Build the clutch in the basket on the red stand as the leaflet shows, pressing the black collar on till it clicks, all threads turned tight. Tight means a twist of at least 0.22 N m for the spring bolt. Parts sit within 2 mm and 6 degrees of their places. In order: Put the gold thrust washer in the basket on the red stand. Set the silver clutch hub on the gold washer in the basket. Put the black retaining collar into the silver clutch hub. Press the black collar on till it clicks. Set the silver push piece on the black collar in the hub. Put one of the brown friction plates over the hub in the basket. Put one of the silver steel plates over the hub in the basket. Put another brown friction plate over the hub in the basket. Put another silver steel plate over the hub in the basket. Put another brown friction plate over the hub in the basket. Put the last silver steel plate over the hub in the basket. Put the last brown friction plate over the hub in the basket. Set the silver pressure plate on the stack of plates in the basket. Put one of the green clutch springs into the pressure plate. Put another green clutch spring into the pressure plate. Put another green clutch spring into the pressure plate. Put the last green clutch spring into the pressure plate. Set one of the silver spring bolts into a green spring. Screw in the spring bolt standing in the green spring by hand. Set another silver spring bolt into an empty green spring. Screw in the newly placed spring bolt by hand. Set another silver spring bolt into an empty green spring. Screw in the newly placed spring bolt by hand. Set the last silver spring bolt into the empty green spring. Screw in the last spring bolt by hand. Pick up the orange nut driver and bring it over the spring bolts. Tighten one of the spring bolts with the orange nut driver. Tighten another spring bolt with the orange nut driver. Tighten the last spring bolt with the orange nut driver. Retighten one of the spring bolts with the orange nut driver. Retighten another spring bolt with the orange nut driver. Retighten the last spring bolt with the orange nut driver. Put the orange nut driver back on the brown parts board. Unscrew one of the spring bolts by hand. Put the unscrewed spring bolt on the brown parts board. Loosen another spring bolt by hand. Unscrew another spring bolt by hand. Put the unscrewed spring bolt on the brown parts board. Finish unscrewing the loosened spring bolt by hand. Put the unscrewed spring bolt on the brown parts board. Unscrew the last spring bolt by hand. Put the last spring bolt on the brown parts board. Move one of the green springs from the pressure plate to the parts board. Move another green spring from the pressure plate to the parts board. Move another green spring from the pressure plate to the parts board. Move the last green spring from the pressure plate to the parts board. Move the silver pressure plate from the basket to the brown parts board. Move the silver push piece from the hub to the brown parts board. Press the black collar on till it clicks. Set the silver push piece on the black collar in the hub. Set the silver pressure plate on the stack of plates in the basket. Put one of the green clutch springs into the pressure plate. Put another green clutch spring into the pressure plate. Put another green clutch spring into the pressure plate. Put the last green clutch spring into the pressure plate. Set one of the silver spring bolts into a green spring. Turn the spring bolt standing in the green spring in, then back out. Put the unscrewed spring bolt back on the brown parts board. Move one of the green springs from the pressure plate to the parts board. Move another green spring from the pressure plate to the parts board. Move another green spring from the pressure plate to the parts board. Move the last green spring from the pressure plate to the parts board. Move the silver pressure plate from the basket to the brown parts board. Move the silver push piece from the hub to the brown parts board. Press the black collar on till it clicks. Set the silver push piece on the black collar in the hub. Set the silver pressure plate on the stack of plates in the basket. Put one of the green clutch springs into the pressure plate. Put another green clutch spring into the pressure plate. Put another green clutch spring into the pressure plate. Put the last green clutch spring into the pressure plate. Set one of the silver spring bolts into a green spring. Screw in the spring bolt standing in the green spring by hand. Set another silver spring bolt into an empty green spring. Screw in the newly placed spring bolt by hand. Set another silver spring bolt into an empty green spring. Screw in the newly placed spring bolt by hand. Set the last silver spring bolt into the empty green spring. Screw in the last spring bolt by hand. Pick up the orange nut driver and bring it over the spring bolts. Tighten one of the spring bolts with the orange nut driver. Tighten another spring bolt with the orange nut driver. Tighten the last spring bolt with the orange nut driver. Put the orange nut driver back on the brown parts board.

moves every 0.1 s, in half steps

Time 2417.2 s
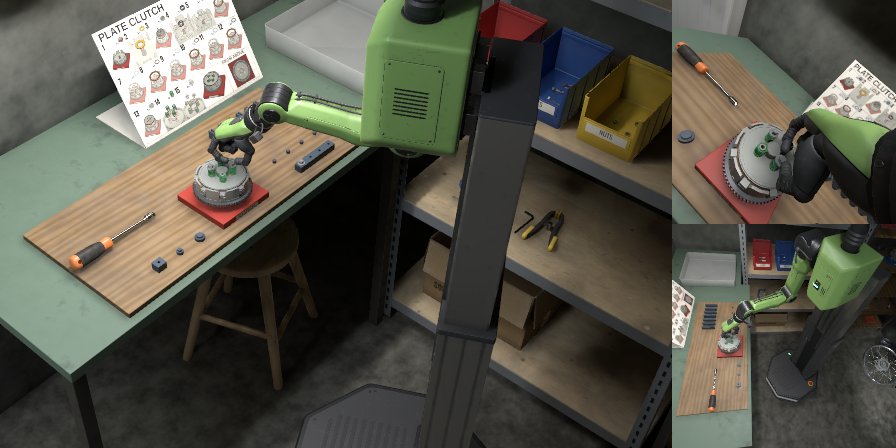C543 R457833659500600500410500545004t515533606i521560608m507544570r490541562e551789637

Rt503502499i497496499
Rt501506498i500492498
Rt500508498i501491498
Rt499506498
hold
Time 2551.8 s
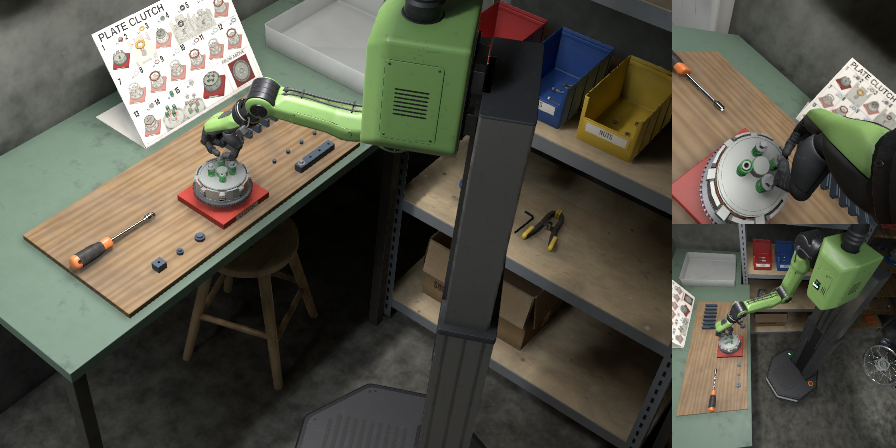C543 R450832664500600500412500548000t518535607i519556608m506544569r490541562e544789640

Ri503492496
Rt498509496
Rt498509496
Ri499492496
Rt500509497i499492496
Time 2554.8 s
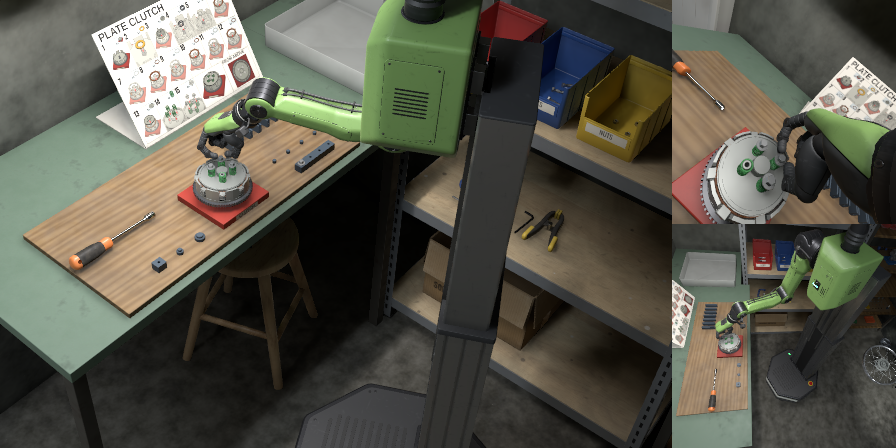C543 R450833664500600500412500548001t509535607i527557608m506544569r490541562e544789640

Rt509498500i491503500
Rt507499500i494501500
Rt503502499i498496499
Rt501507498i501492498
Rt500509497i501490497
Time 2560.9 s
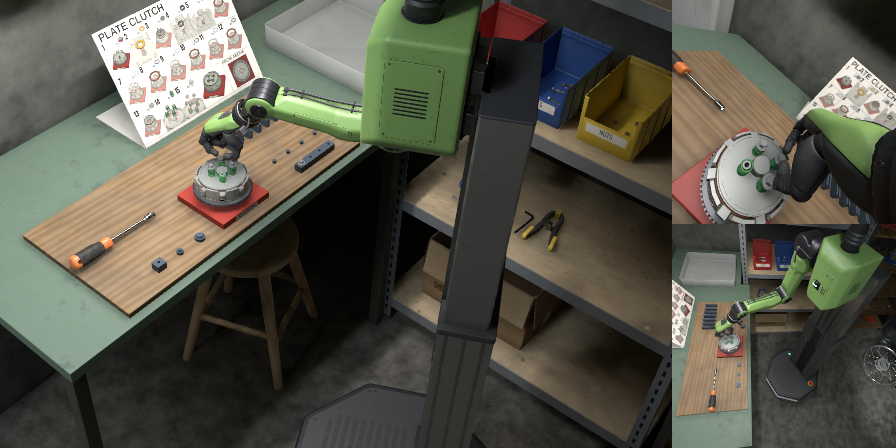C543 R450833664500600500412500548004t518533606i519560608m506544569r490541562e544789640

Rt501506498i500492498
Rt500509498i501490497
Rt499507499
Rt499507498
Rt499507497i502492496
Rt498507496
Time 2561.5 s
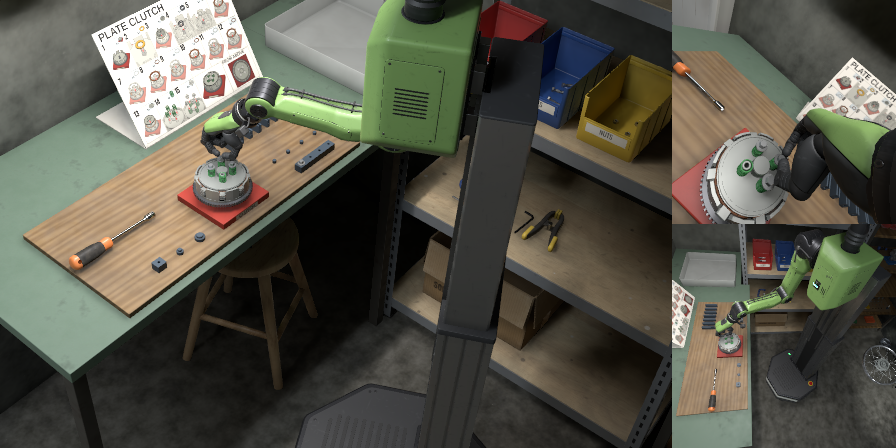C543 R450833664500600500412500548000t518536607i519556608m506544569r490541562e544789640

Rt498508496i503492496
hold
Rt499509497
Rt500509497i500492496
hold
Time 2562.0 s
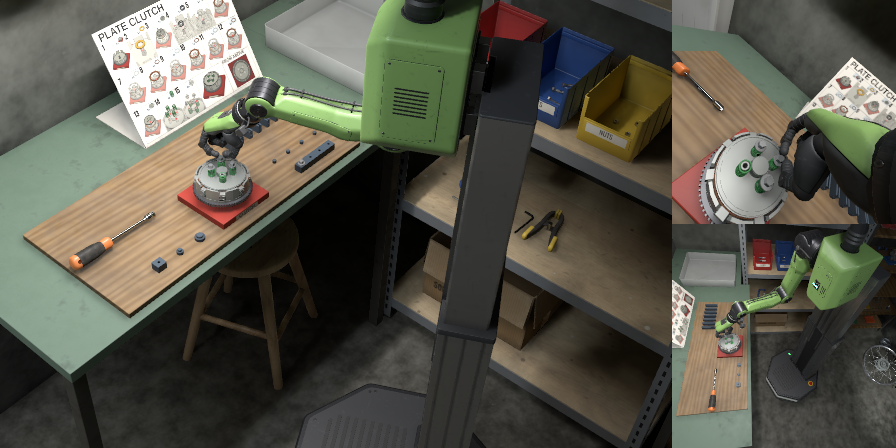C543 R450833664500600500412500548000t512538607i523555608m506544569r490541562e544789640

Rt498500500i502498500
Rt496496500i503502500
Ri503503500
Rt500496500i501504500
Rt505497500i496504500
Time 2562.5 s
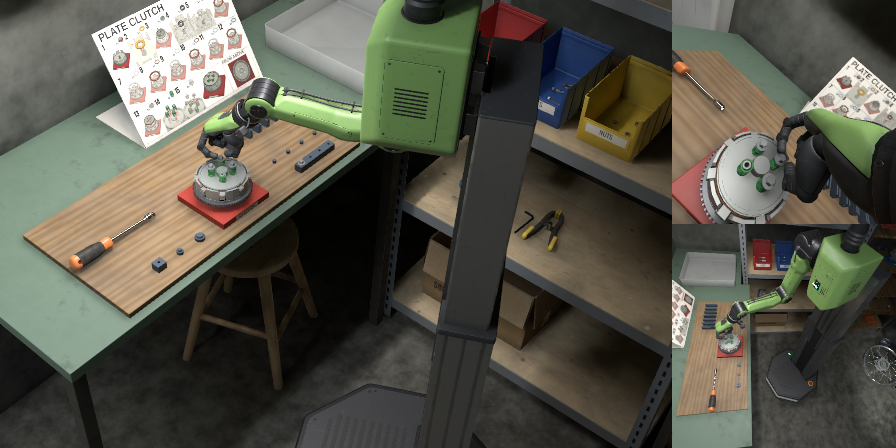C543 R450833664500600500412500548000t508535606i527557608m506544569r490541562e544789640

Rt509497500i492504500
Rt509498500i492503500
Rt505500499i495499499
Rt502504499i499494499
Rt501508498i501490498
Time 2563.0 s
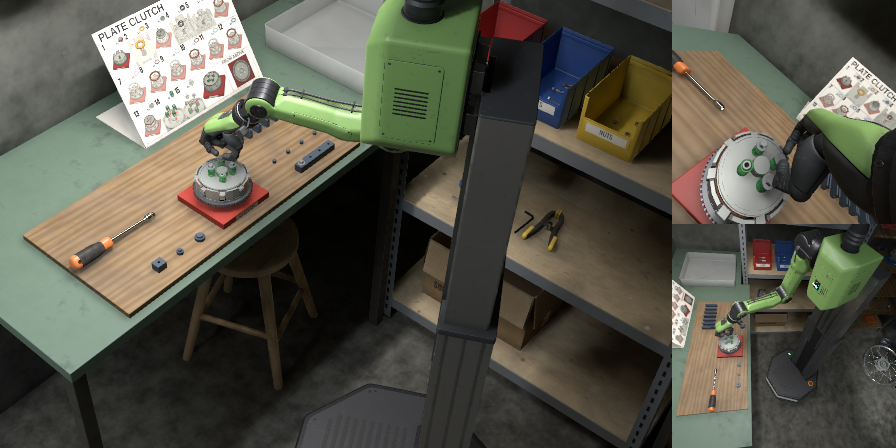C543 R450833664500600500412500548002t518534606i518558608m506544569r490541562e544789640

Rt499508498i501491497
Ri501493497
hold
Rt498507497i502493496
hold
Rt498508497i503492496
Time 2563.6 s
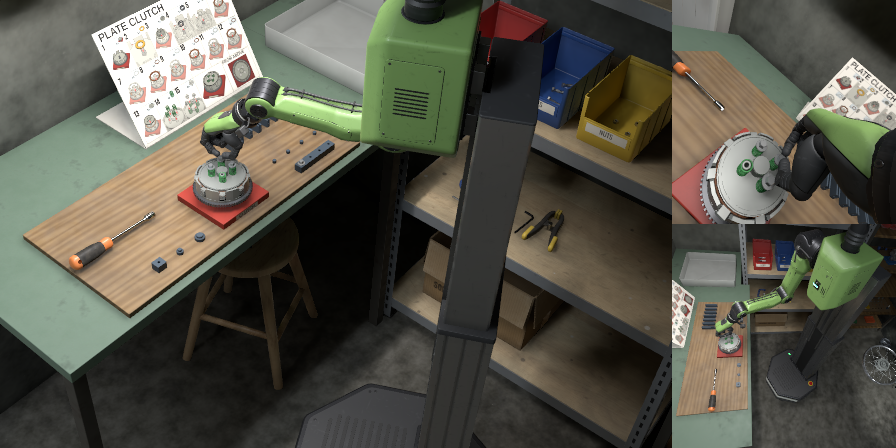C543 R450833664500600500412500548000t516536607i520556609m506544569r490541562e544789640

Rt498508497
Ri501491496
Rt499509497
Rt497501500i501498500
Rt496499499i503500499
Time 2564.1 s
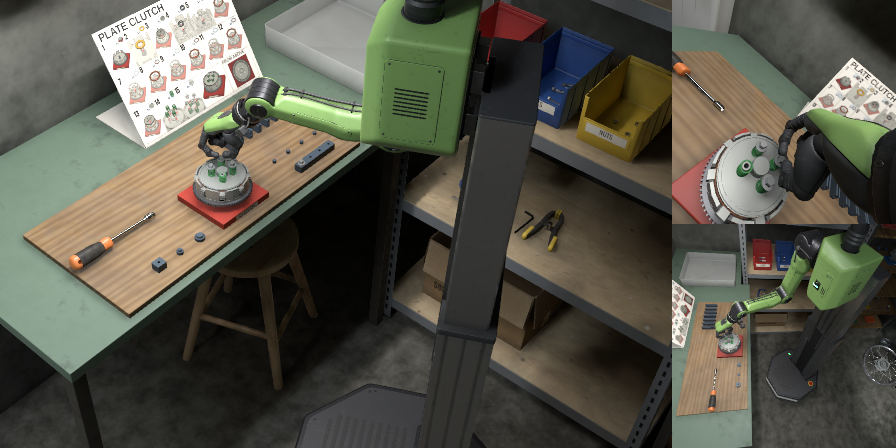C543 R450833664500600500412500548000t512537607i524554609m506544569r490541562e544789640

Rt495498499i503502499
Rt498497500i502503500
Rt503497500i498505500
Rt507497500i493504500
Rt509498500i491503500
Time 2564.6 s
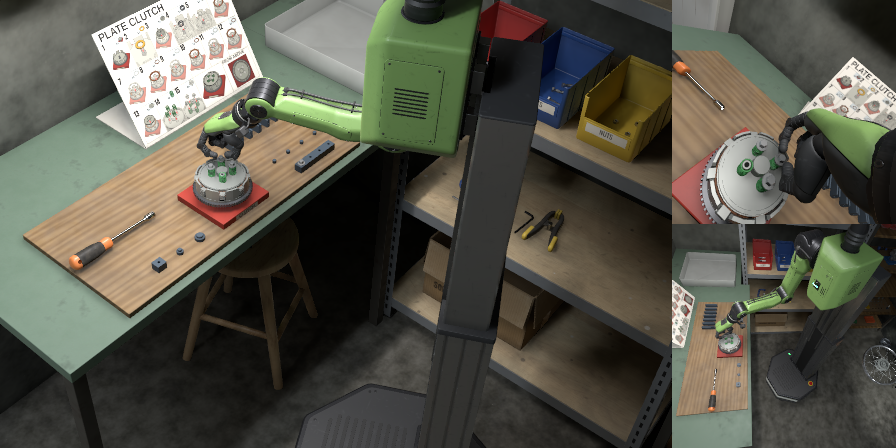C543 R450833664500600500412500548003t512534607i524559608m506544569r490541562e544789640

Ri494500500
Rt504503499i498496499
Rt501507498i501492498
Rt500509497i501491497
Rt499507498i501493498
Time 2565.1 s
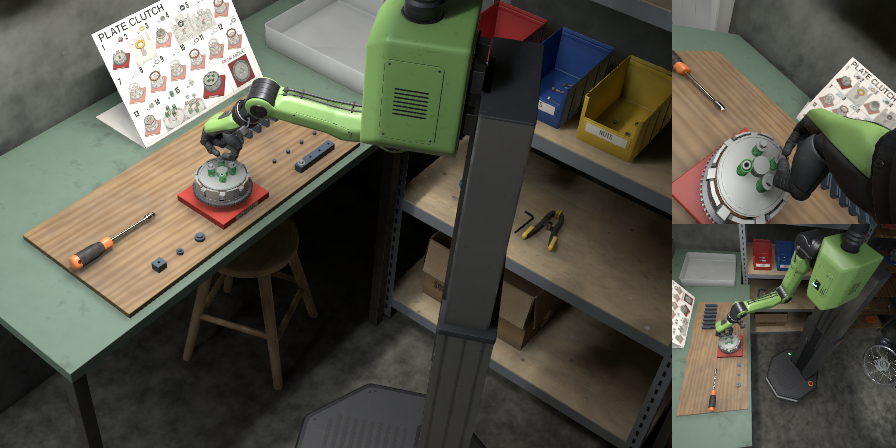C543 R450833664500600500412500548000t518535606i519556608m506544569r490541562e544789640

Ri501493497
Rt498507497i502492497
hold
Rt498508496i503492496
Rt498508496
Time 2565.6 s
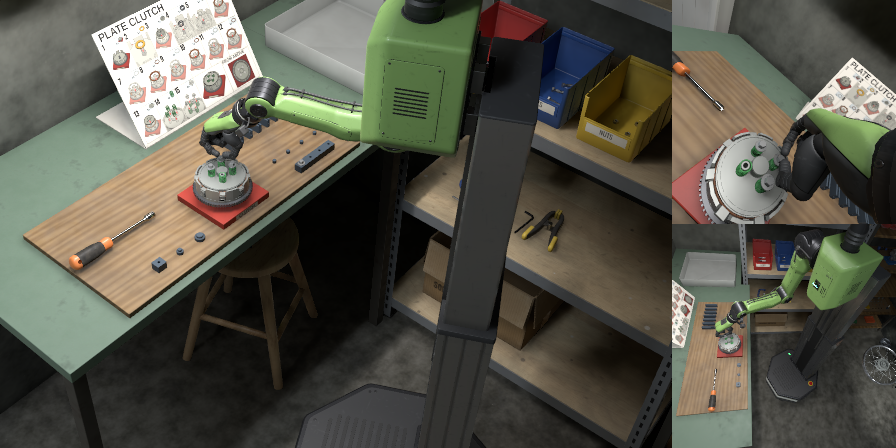C543 R450833664500600500412500548000t515536607i522555609m506544569r490541562e544789640

Rt499509496i501492496
Rt499509497i499492496
Ri499492496
Rt496500499i502499499
Rt495498499i503502499
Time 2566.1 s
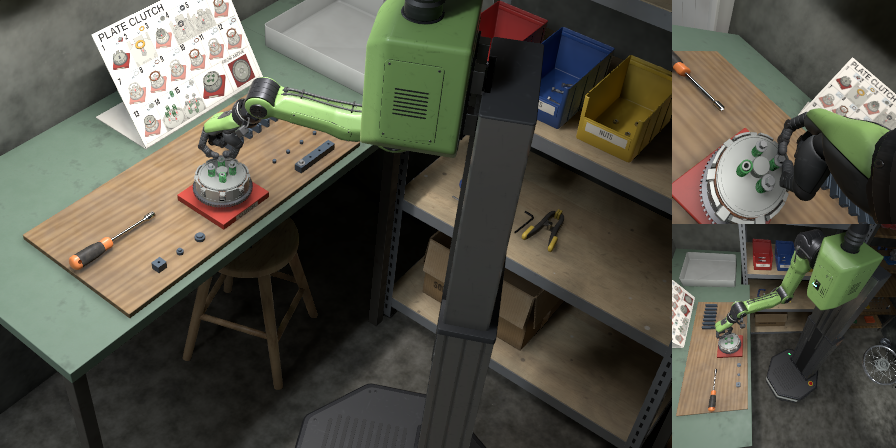C543 R450833664500600500412500548000t511538607i525554608m506544569r490541562e544789640

hold
Rt501497500i500504500
Rt506497500i495504500
Rt509497500i492504500
Rt508498500i493502500
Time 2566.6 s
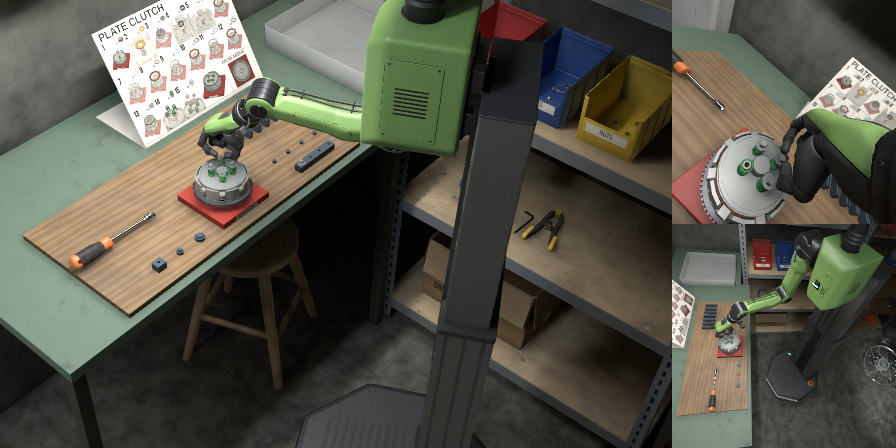C543 R450833664500600500412500548004t515533606i521560608m506544569r490541562e544789640

Rt505501500i496498500
Rt502505499i500493499
Rt501508498i501490498
Rt499507498i502491497
Rt499507497
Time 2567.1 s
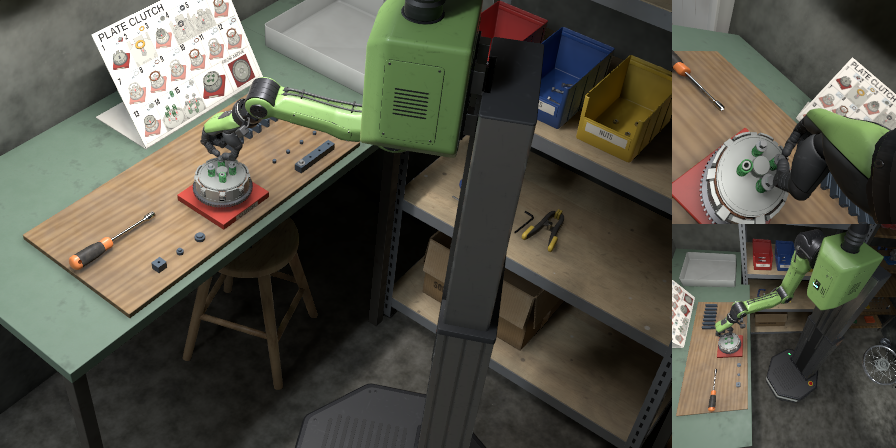C543 R450833664500600500412500548000t518535607i519556609m506544569r490541562e544789640

Rt498507497
Rt498508496
Ri501492496
Rt498508496i502492496
Rt498509496
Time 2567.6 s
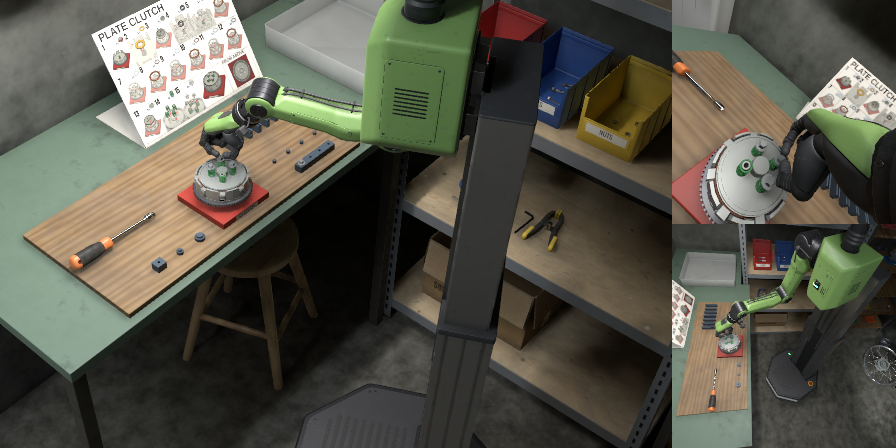C543 R450833664500600500412500548000t514536607i522556609m506544569r490541562e544789640

Ri501491496
Rt500509497
Rt498501500i501498500
Rt497498500i503501500
Rt496497499i503502499
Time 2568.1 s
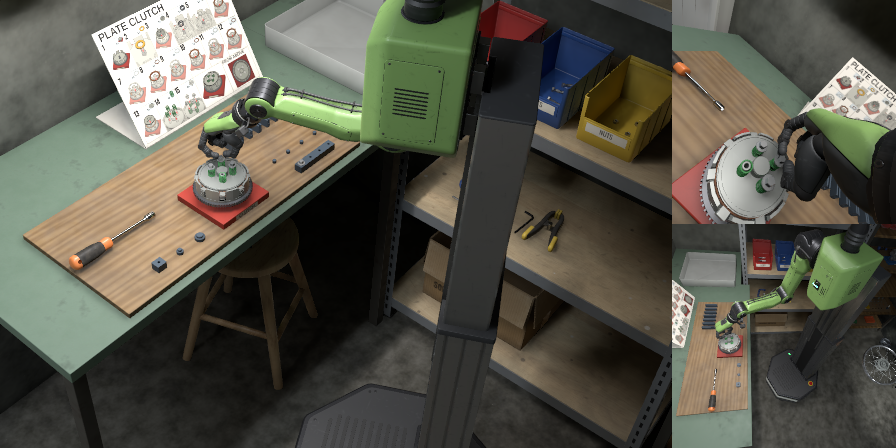C543 R450833664500600500412500548000t510537607i526555609m506544569r490541562e544789640

Rt499497499i502504499
Rt504497500i497504500
Rt508497500i493504500
Rt509498500i491503500
Rt506500500i494500500
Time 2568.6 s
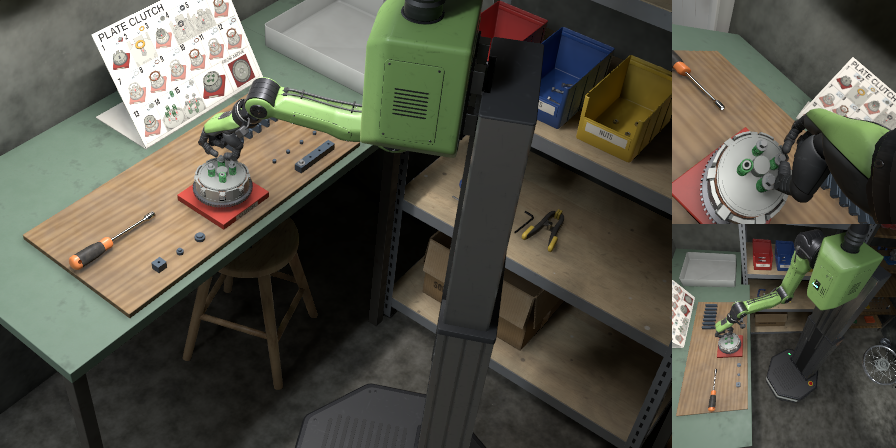C543 R450833664500600500412500548004t517533606i519560608m506544569r490541562e544789640

Rt503504499i498495499
Rt501507498i501491498
Rt501508498i502490497
Rt499507498
Rt498507497
hold
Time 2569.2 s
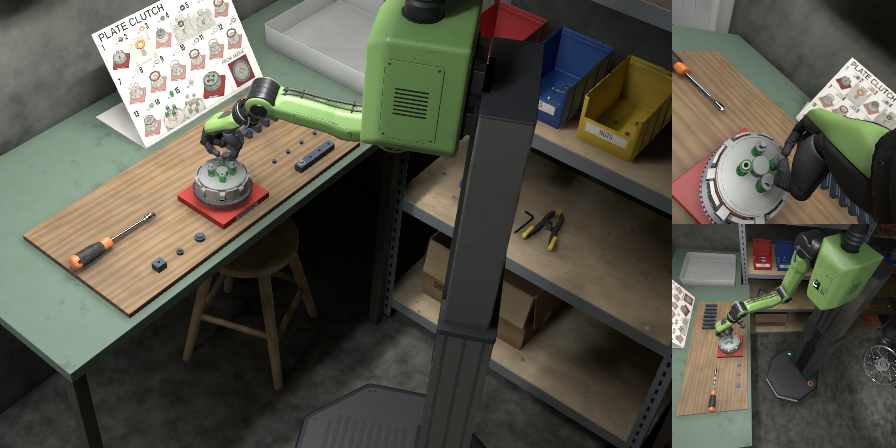C543 R450833664500600500412500548000t517536607i519556609m506544569r490541562e544789640

Rt498508497i502492496
Rt498508497
Ri502492496
Rt499509496
Ri500492496
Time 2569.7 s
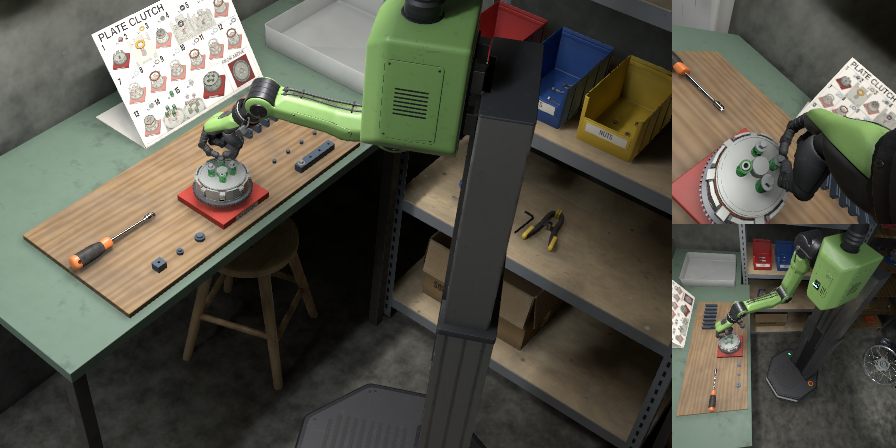C543 R450833664500600500412500548000t513537607i524555609m506544569r490541562e544789640

hold
Rt496500500i502500500
Rt495498500i503502500
Rt497497500i502503500
Rt502496500i499504500
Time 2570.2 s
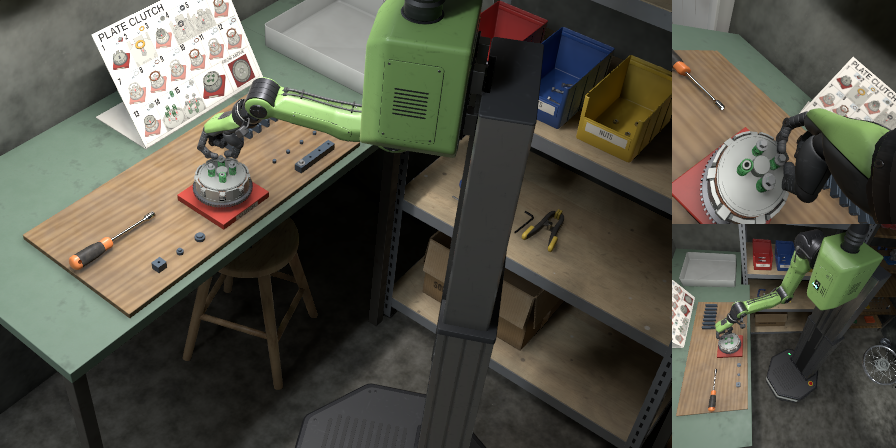C543 R450833664500600500412500548000t508535607i527556608m506544569r490541562e544789640

Rt507497500i494504500
Rt509497500i491504500
Rt507499499i493501499
Rt504502499i497497499
Rt501506498i500492498
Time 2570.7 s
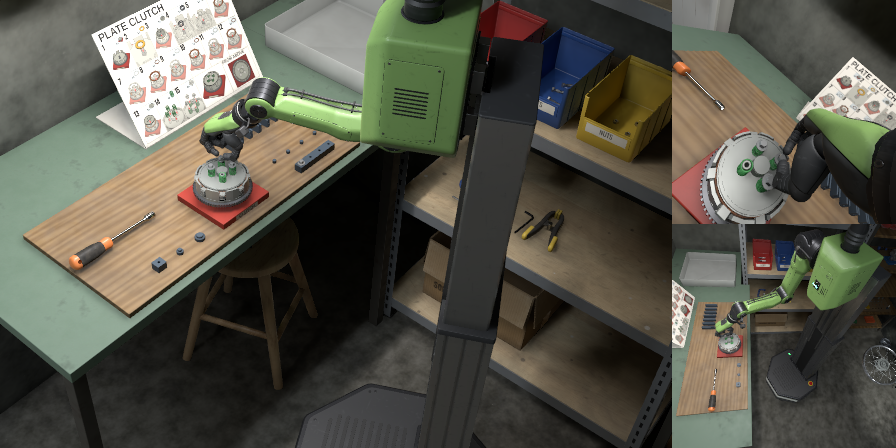C543 R450833664500600500412500548002t518534606i518558608m506544569r490541562e544789640

Rt501509498i502490498
Rt499507498i501492498
Ri501493497
Rt498507497i501493496
Rt498508497i502493496
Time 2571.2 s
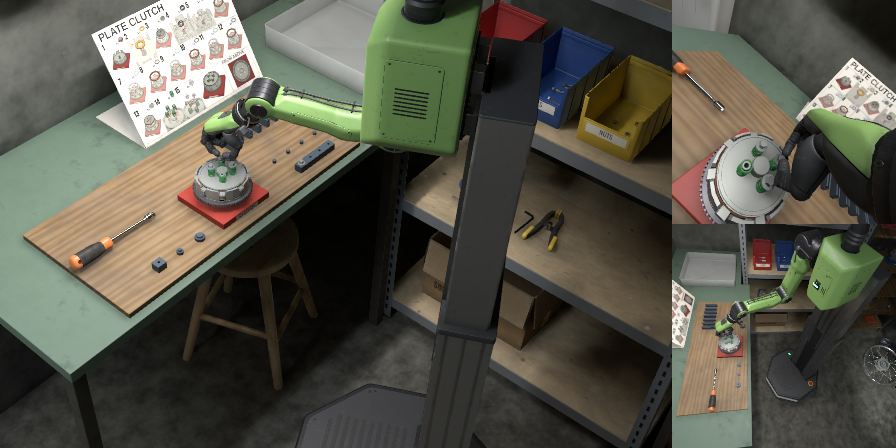C543 R450833664500600500412500548000t517535607i519556609m506544569r490541562e544789640

Ri503492496
Rt498509496
hold
Ri500491496
Rt501509497
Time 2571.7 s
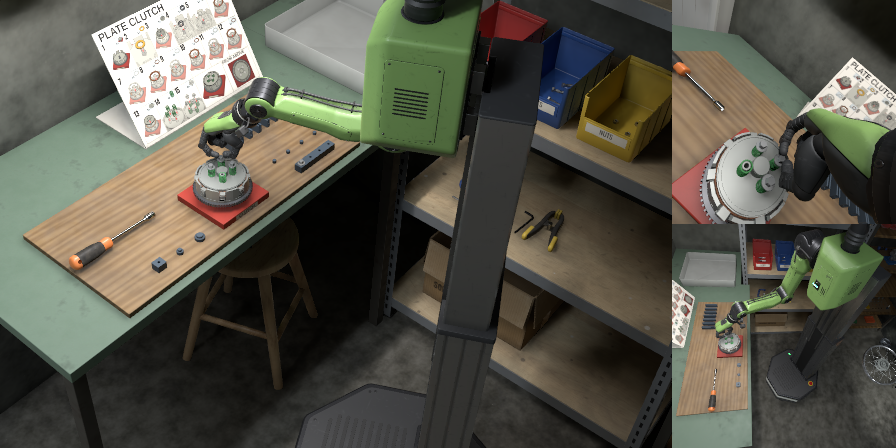C543 R450833664500600500412500548000t512537607i525554609m506544569r490541562e544789640

Rt498501500i502499500
Rt496498500i502502500
Ri502503499
Rt499497499i500504499
Rt505497500i496505500
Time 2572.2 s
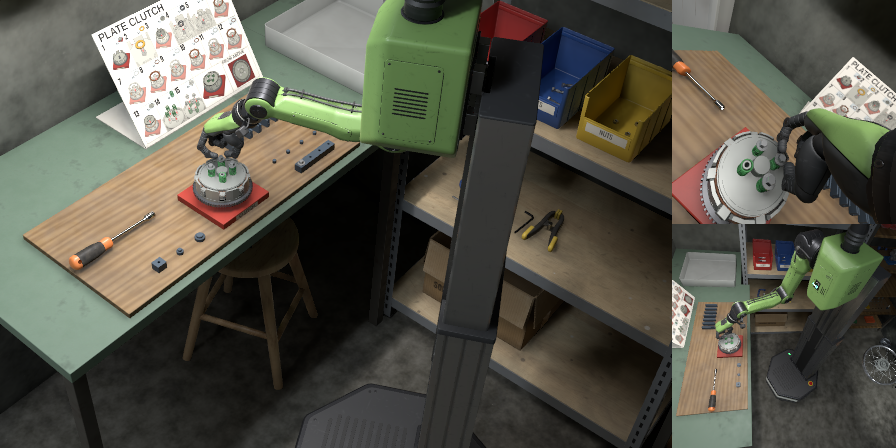C543 R450833664500600500412500548000t509535606i527557608m506544569r490541562e544789640

Rt509497499i492504500
Rt509497500i492503500
Rt506500499i496498499
Rt502504499i499494498
Rt500508498i501490498
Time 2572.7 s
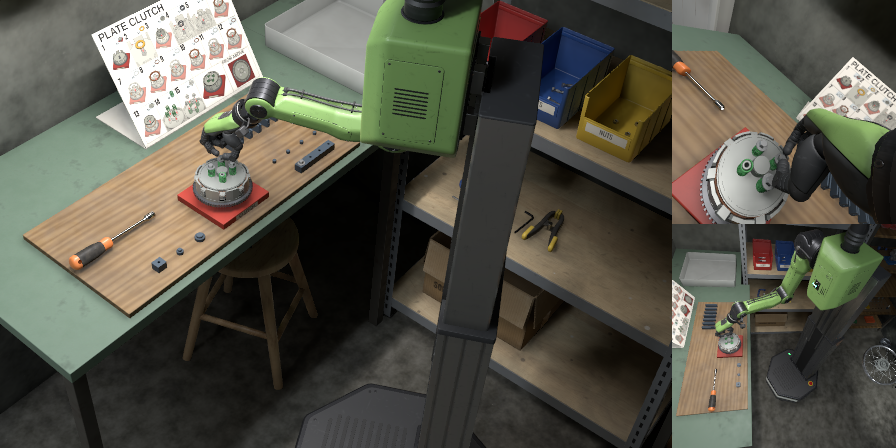C543 R450833664500600500412500548001t519535606i519557607m506544569r490541562e544789640

Rt498508498i501491498
hold
hold
Rt499508497i502493496
hold
Rt498508496i503492496
